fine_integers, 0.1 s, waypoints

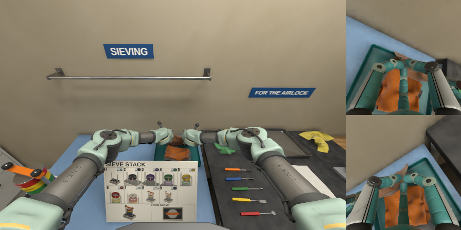R 728 -100 917, 70 1 -72, -63 -45 -62, 4, tips 0 -12 144, 8 4 142, -7 5 143. L 737 31 919, 69 -12 -71, 56 -53 63, 1, tips 0 13 145, 5 -4 142, -6 -3 142. Base. Head 0 36. Camera 116 0 1557, 81 0 -59, 0 -100 0
72818,-9972,91698,-22100,13482,-8931,394,0,-1212,14361,823,360,14233,-734,486,14282,73694,3058,91923,22607,11701,8380,50,0,1253,14474,470,-358,14194,-576,-260,14239,0,0,0,11,6270

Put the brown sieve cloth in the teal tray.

71371,-9989,91070,-22317,13656,-8539,0,0,-228,13865,-547,-301,13391,580,-349,13412,72184,3138,91332,22885,11841,8029,0,0,-72,13746,-747,409,13358,818,430,13334,3,-56,0,11,6247
